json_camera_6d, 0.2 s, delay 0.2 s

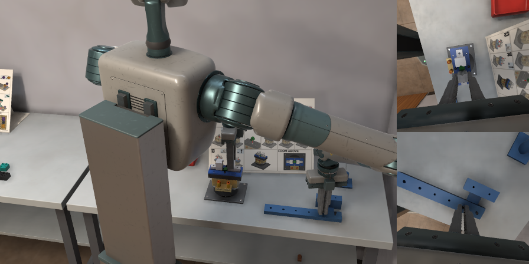R 437 275 1695, 4 85 52, 100 -6 2, 7. L 122 114 1778, 5 85 52, 23 -51 83, 27. Base. Camera 2019, -4 -85 -52
{"right": {"position": [0.437, 0.275, 1.695], "rotation": [-0.048, -0.519, 0.854, 0.998, -0.063, 0.018], "gripper": 0.007}, "left": {"position": [0.122, 0.114, 1.778], "rotation": [-0.973, -0.080, 0.218, 0.228, -0.513, 0.827], "gripper": 0.027}, "base": [0.000, 0.000, 0.000]}

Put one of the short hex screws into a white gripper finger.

{"right": {"position": [0.437, 0.275, 1.695], "rotation": [-0.048, -0.519, 0.854, 0.998, -0.065, 0.016], "gripper": 0.000}, "left": {"position": [0.122, 0.114, 1.779], "rotation": [-0.973, -0.080, 0.218, 0.228, -0.513, 0.827], "gripper": 0.042}, "base": [0.000, 0.000, 0.000]}
